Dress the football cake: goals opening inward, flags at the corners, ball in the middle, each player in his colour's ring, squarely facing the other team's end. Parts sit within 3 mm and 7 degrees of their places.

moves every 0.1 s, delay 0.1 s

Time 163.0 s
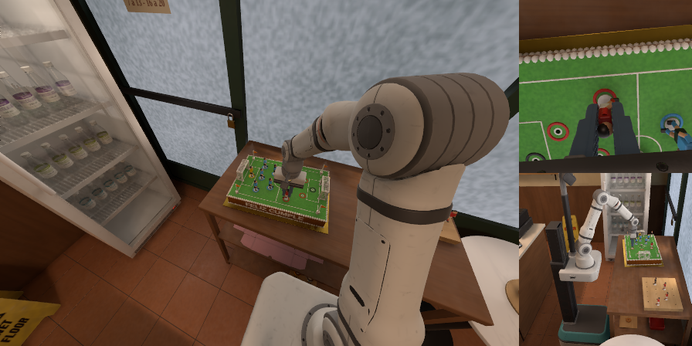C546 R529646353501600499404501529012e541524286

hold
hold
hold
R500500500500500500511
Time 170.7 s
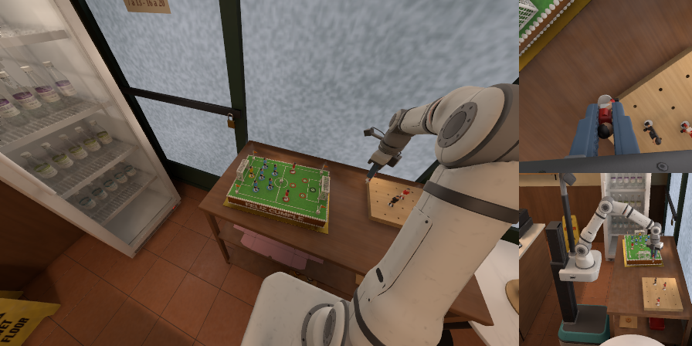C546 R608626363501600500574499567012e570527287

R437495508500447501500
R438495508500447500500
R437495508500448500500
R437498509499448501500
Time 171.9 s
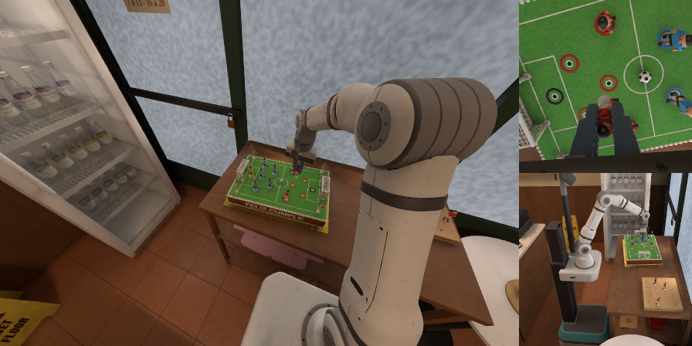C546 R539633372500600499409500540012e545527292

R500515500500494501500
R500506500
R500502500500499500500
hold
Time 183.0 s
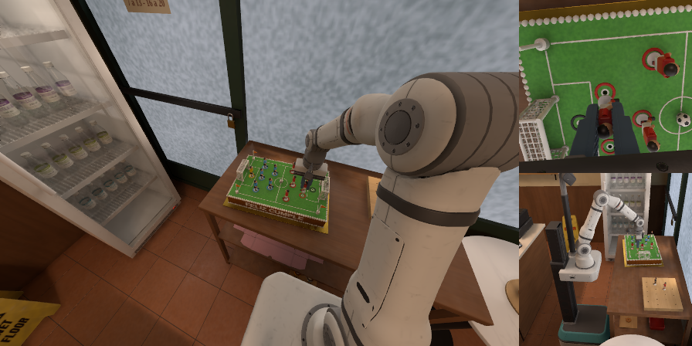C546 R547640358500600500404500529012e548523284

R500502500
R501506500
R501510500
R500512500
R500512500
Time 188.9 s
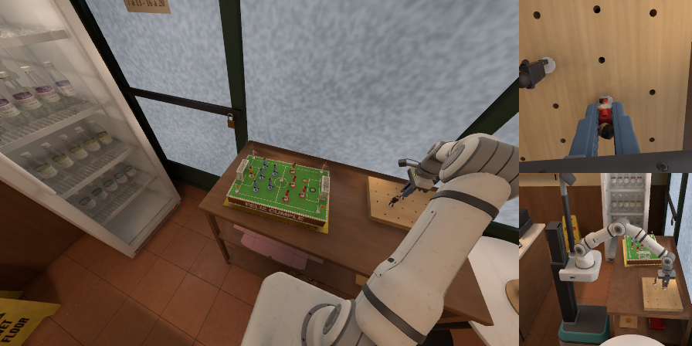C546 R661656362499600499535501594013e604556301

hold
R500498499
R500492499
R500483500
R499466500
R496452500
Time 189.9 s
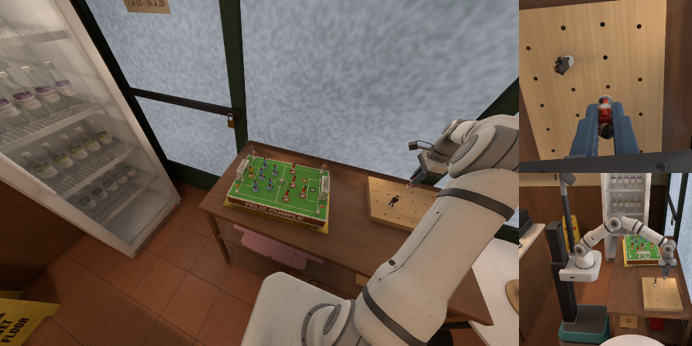C546 R657633362500600500536500593012e597546297

R434483510499516500500
R432490511499521501500
R431494511500524501500
R431495511500526501500
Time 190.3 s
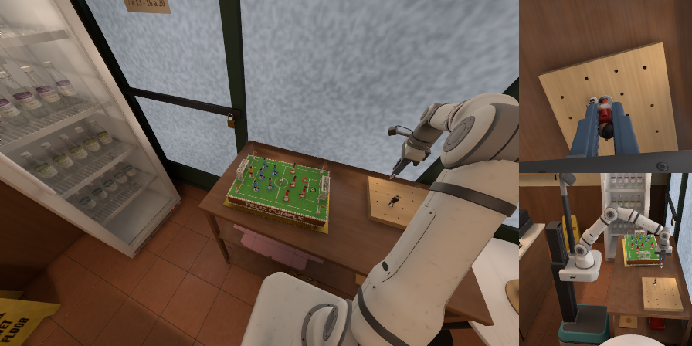C546 R633624366500600499555501584012e583535294

R430495511500527500500
R430495511500527501500
R431496511500527501500
R431496511500527501500
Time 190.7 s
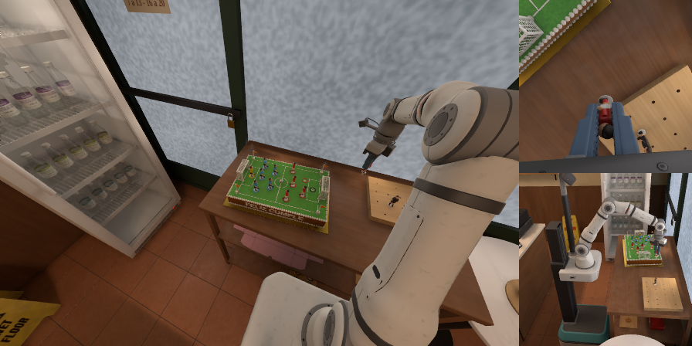C546 R605622371500600499581500558012e570529291

R431497512500527500500
R431497512500527500500
R433500511500527501500
R437505510500527501500
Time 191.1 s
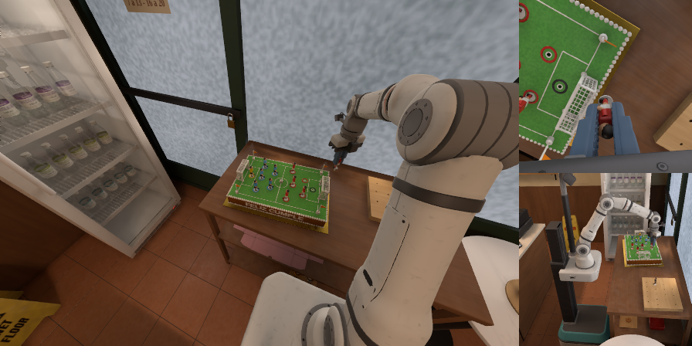C546 R577621376501600499597500524012e558527291

R451518508500526501500
R466530506500525500500
R482537503500521500500
R493537502500516500500
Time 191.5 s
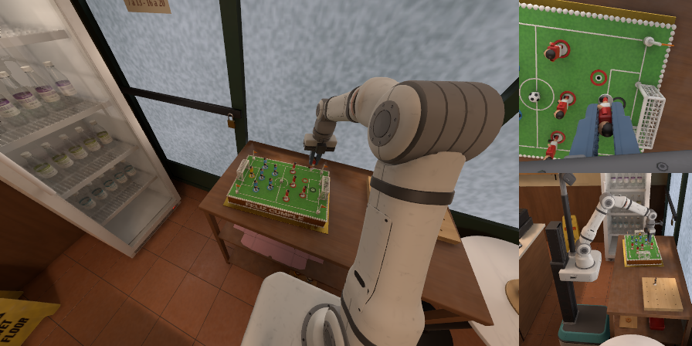C546 R556627379500600499599500488012e551529295

R499529500500510501500
R501519500501506501500
hold
R500502499
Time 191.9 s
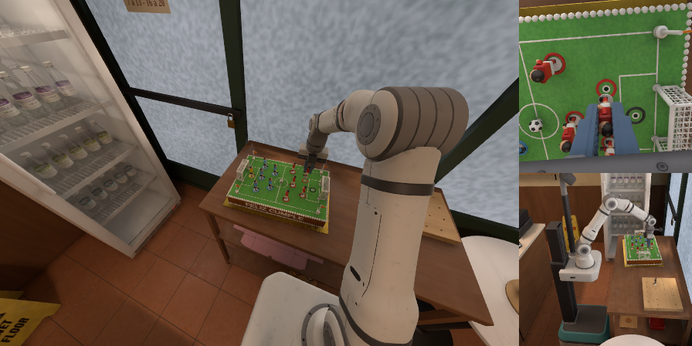C547 R554639379499600499596500472012e551532299

hold
hold
R501500501
R501501502
R501503502
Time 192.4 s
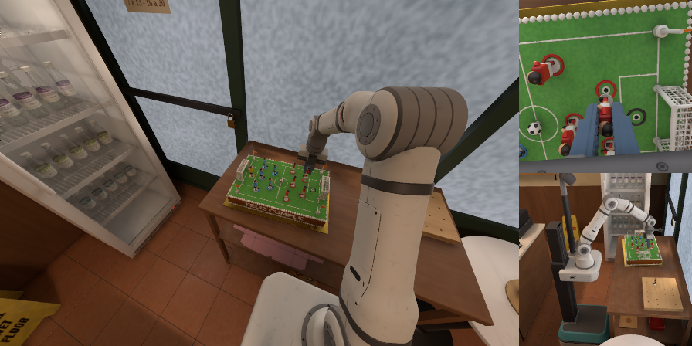C546 R554640379499600500596501471012e551532300

R501505501
R501508500
R500510500
R500511500
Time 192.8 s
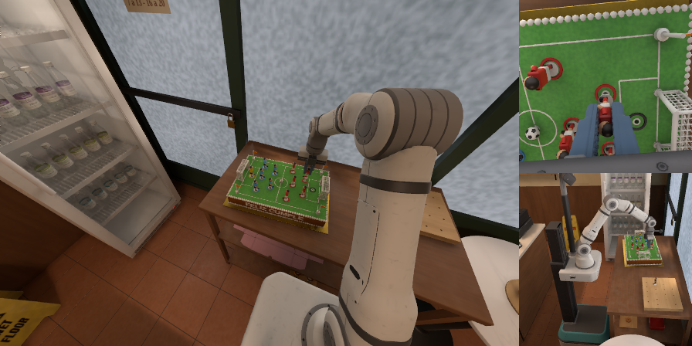C546 R554642380499600500596501471012e551533301

R500510500
R500508500
R500505500
hold
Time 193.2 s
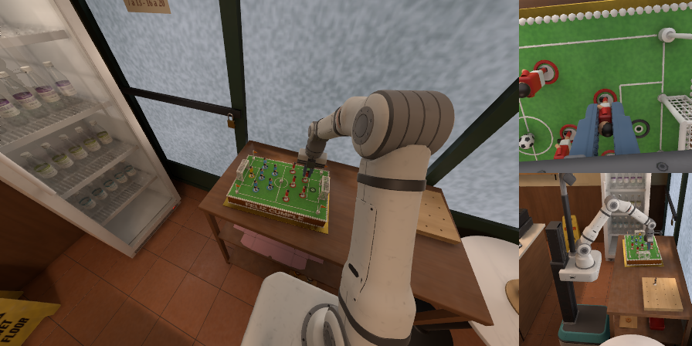C546 R554646380499600500596501471012e551534303

R500501499
hold
hold
R500500500499500500511
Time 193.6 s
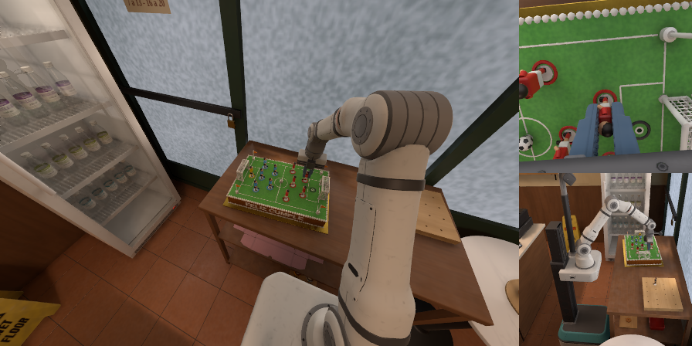C546 R554647380499600500596501471012e551534303

hold
hold
hold
R500498500
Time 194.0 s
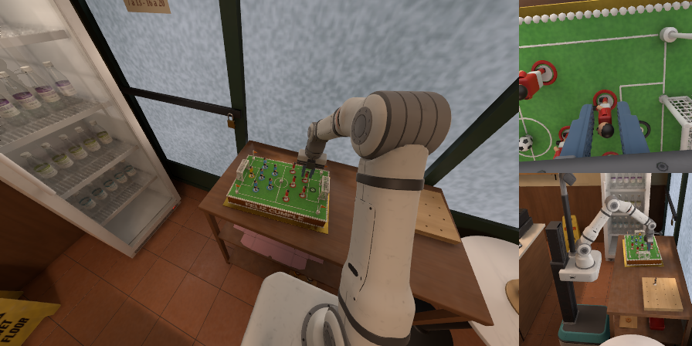C546 R554647380499600499596500471023e551535303

R500493500
R500484500
R500469500
R501456499
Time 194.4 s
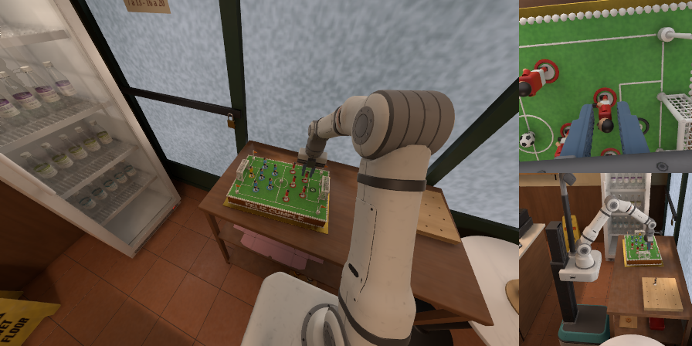C546 R554644380499600499596500471023e551534302

R506449498
R513451495500498500506
R526465492500493500500
R539481488500487500500
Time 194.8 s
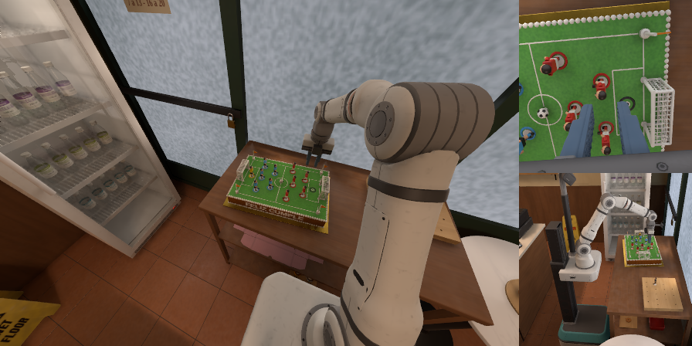C546 R557625379499600499596500472023e552528294

R552499484500481500500
R559510482500475499500
R561517481500472499500
R561520481500471499500
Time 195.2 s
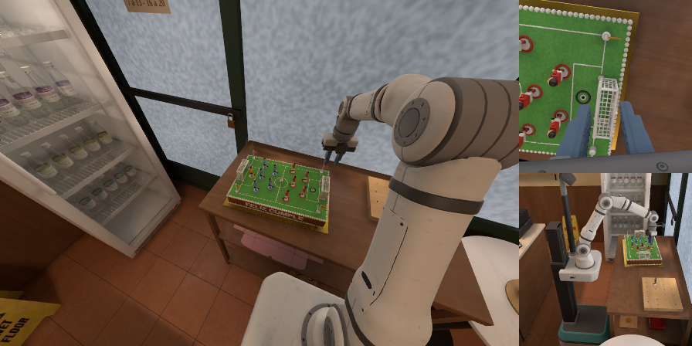C546 R576622373499600500600501497029e558526290

R561521481500470500500
R561521481500470500500
R561521482500470500500
R561520482500470499500
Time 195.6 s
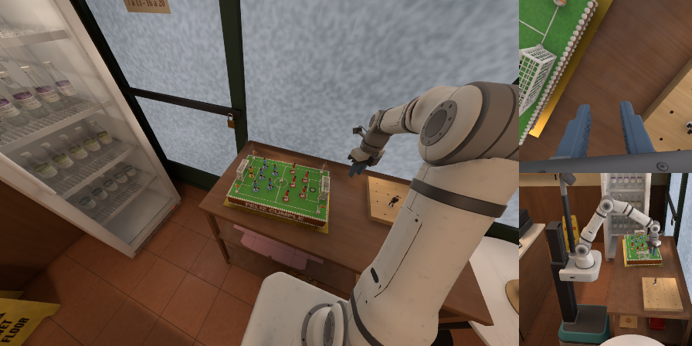C546 R601631365499600500593501537029e569528290

R561518481500470499500
R561515481500470499500
R558511482500471499500
R552509484500472499500
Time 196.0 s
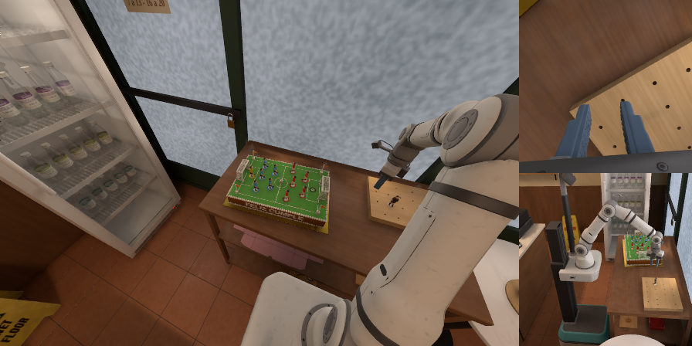C546 R626638358499600499570501572029e581533291

R540510488500475499500
R528512491500480500500
R515513495500487500500
R506511498501493500500
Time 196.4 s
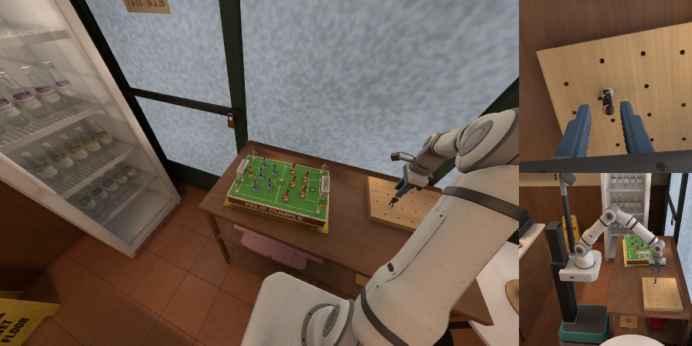C546 R643643352500600499541501591029e590537291

R500507500
hold
hold
hold
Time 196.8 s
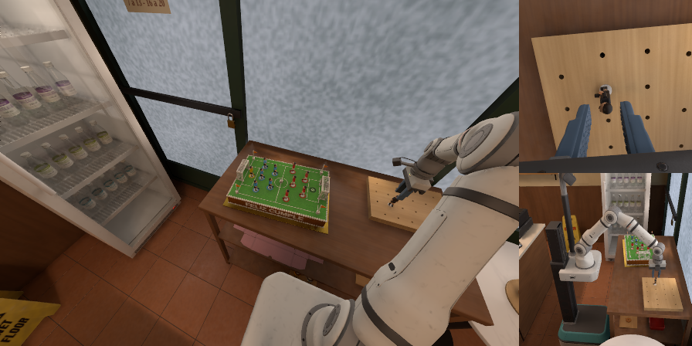C546 R644646352499600500535500594029e592539292

hold
R500507500500499499500
R500514500
R500521500500499500500
R500522500
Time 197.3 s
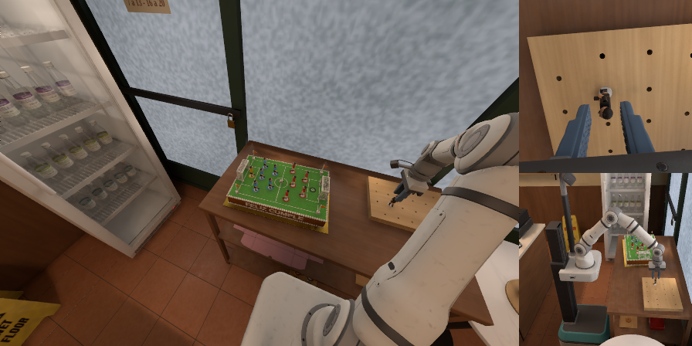C546 R644649352500600500534500594029e592540293

R500519499
R500512499500500500480
R500505500
hold
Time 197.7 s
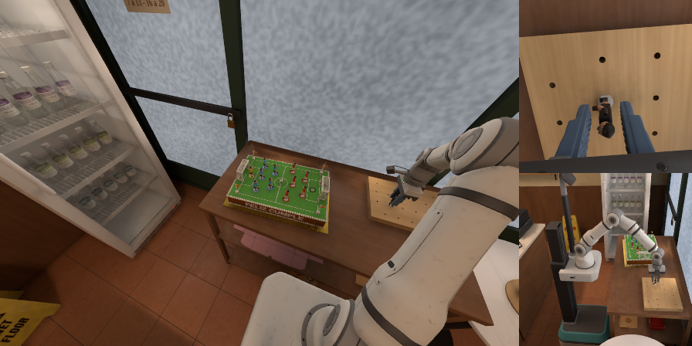C546 R644656352500600500534500594029e594542295

R500500500
hold
hold
R500498500
R500492500
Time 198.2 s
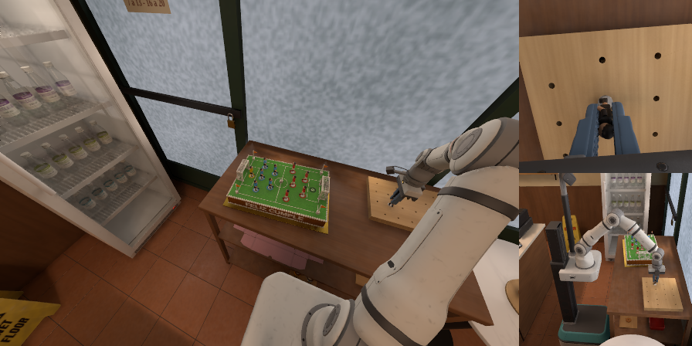C546 R644656352500600500534500594012e594543295

R500483500
R498466500500502500500
R494452500500505500500
R481446503500509500500
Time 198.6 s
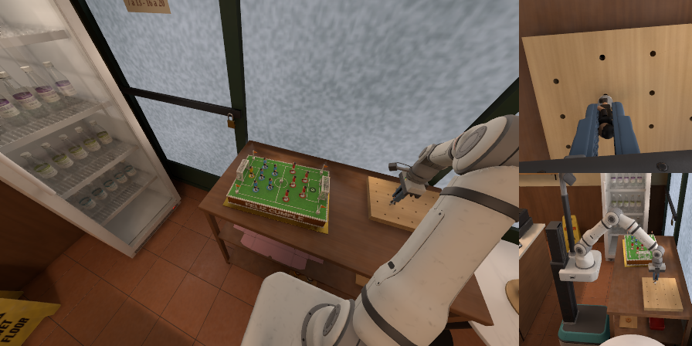C546 R644650352500600500535500594012e592540293

R467451505499514500500
R451461509499519500500
R440470510500523501500
R434475510500525501500
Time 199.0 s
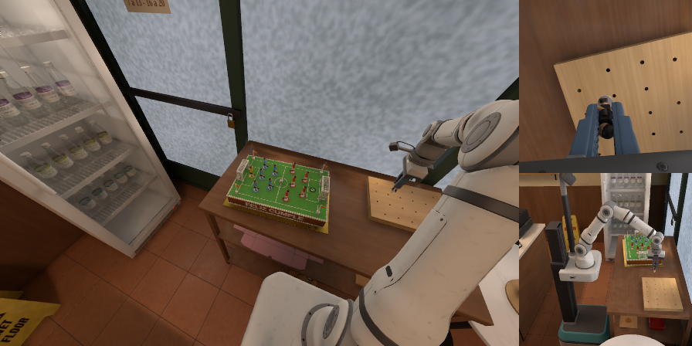C546 R632630354501600500552500586012e581531287

R433477510500526501500
R433478511500526501500
R433479511500526501500
R433479511500526501500
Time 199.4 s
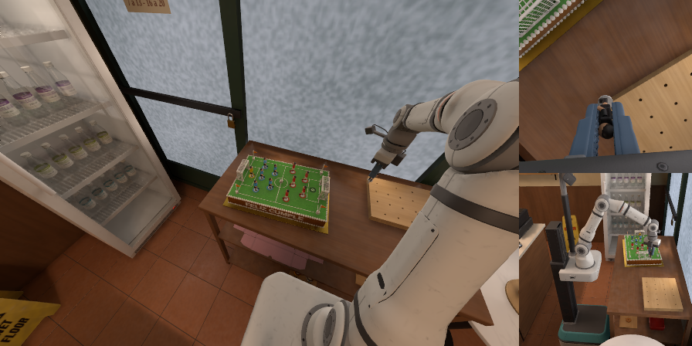C546 R606620358500600500578500562012e567524282

R433480511500526500500
R435483511500526501500
R438490511500526501500
R448504510500526501500
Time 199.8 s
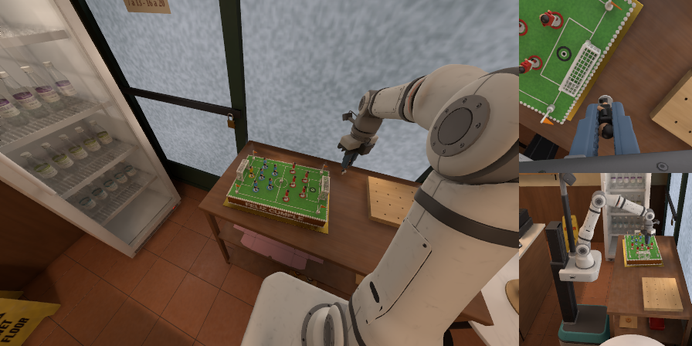C546 R579612363501600500595499530012e557521278

R460521507500525501500
R476541505500525501500
R488553503500523500500
R496553501500520500500
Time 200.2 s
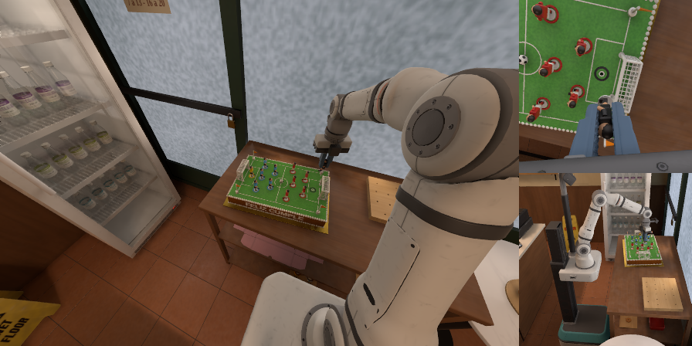C546 R562619366500600500600500495012e553522281

R499544500500515500500
R500529500500509500500
R500518500500505500500
R500508500
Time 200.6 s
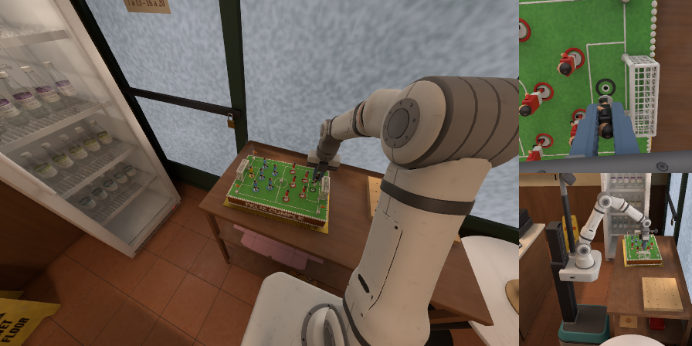C546 R560637366500600499596500473012e553526290

hold
hold
R500500500
hold
R501503500
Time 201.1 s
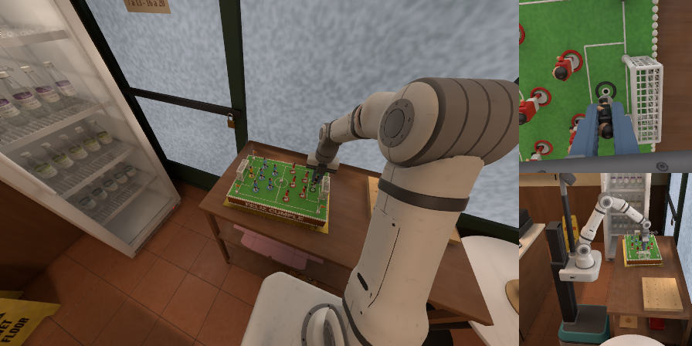C546 R560640366500600499596500471012e553527291

R502505501
R502509501
R500511500
R500512499
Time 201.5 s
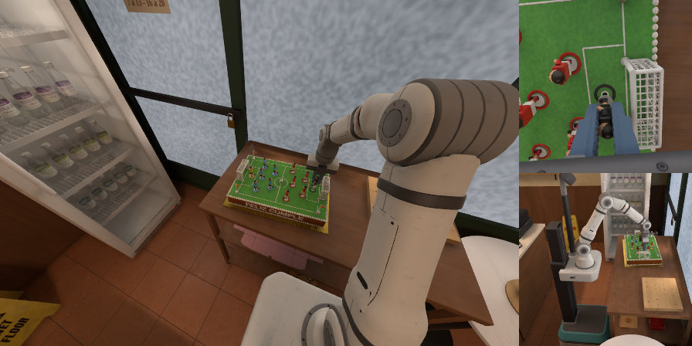C546 R561642366500600499596500471012e553527292

R500511500
R500509500
R500506500
hold
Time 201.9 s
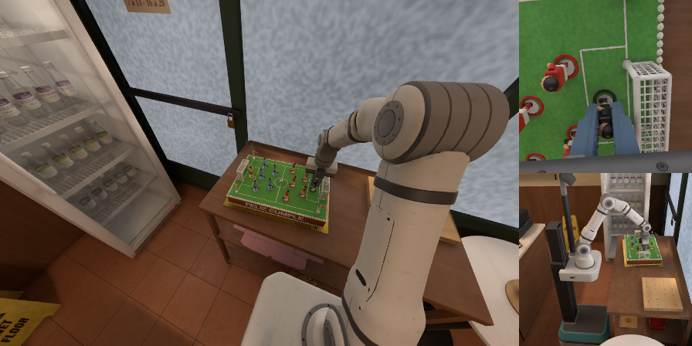C546 R561646366500600499596500471012e553529294

hold
R500500500
hold
R500500500500500500511
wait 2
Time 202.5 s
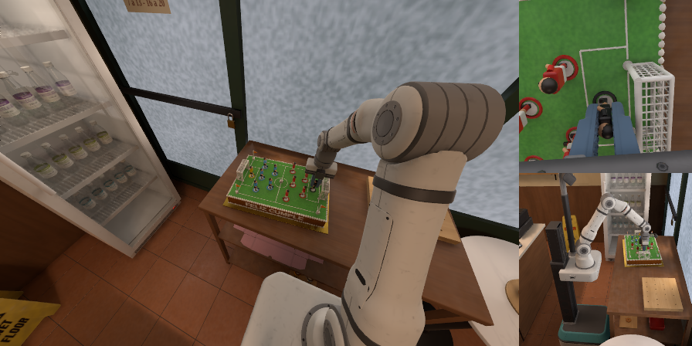C546 R561647366500600499596500471012e553529295

hold
R500499500
R500493500
R500485499
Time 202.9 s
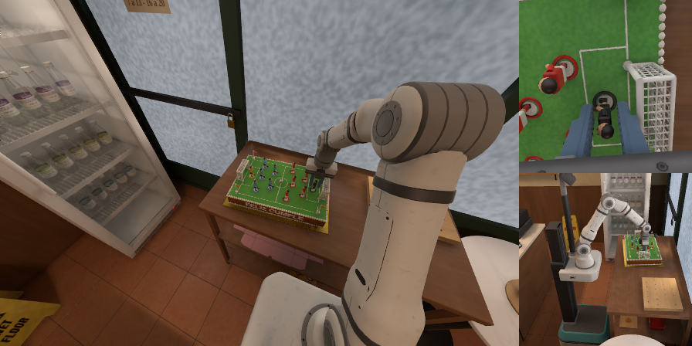C546 R561647366500600499596500471023e553529295

R499471499
R498458497
R494447492
R489443485500500500540
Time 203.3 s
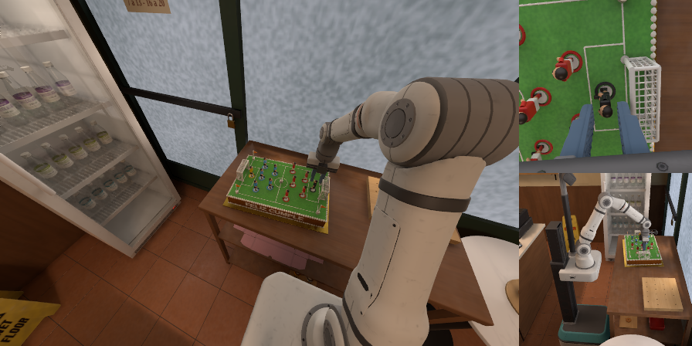C546 R560636366500600499596500471023e553526289

R483444477500500500540
R479446472500500500540
R477449470500500500540
R477452469500500500532
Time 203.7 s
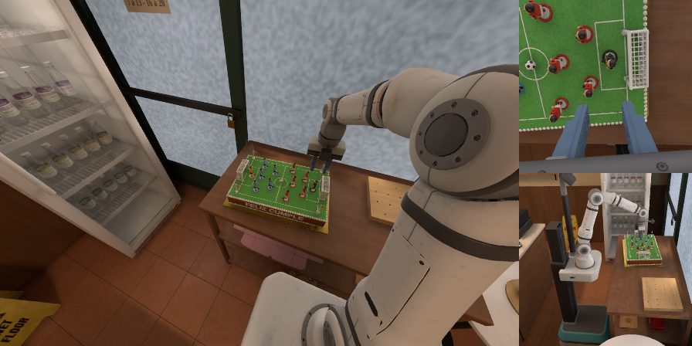C546 R554614358500600500596500471037e550519272

R478460470
R479468472
R482481477
R486493482
